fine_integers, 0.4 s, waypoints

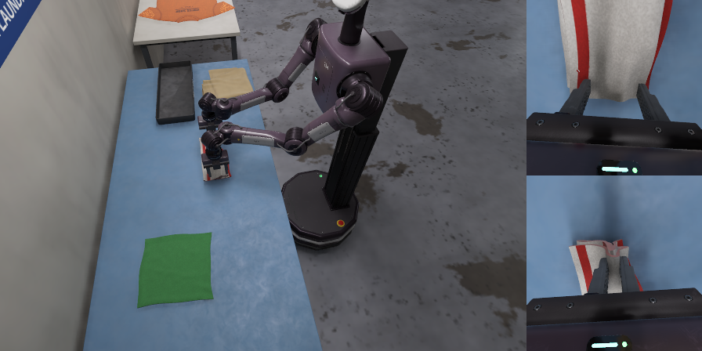R 600 -135 46, 5 -1 -100, -100 -1 -5, 15. L 599 86 31, 0 0 -100, -100 -1 0, 65. Base. Camera 576 941 1105, -13 -59 -80, -98 21 0
60021,-13534,4587,-22139,21820,-650,1531,59865,8606,3083,22332,-22062,-68,6503,0,0,0

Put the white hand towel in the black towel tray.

60038,-13529,4575,-22137,21823,-647,949,59819,8582,2667,22335,-22069,-64,6301,1,2,-1
